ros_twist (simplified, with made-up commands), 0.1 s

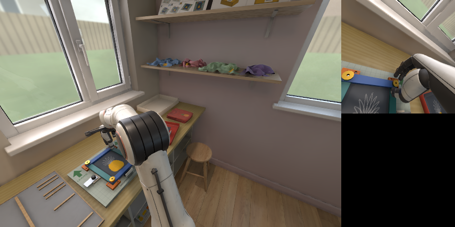R 743 -55 867, 0 -1 -100, 100 -7 0, 37, tips 21 37 177, 34 96 178, 8 96 178, -14 57 94, -30 56 84. Base. Camera 9 94 1452, 64 -59 -49, -68 -73 0

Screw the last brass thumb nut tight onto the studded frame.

twist: {linear: {x: -0.004, y: 0.007, z: 0.003}, angular: {x: 0.04, y: 0.04, z: 0.79}}
gripper: {position: 0.037}
thumb: {thumb_x: 0.000, thumb_y: 0.000, thumb_z: 0.000}
index: {index_x: 0.000, index_y: 0.000, index_z: 0.000}
middle: {middle_x: 0.000, middle_y: 0.000, middle_z: 0.000}
ring: {ring_x: 0.000, ring_y: 0.000, ring_z: 0.000}
little: {little_x: 0.000, little_y: 0.000, little_z: 0.000}
cmd_vel: {linear: {x: 0.000, y: 0.000}, angular: {z: 0.00}}
